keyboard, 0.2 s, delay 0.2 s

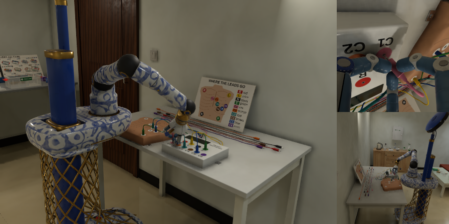R 38 547 1409, -23 81 53, -31 -58 75, 10, tips 0 -11 131, 12 8 132, -13 7 132. Base. Camera 614, 1 28 96, 100 -3 0

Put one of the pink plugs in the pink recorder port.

> s3 k4 l1 x10 thumb 0 4 -3 index -5 -3 -4 middle 6 -3 -5
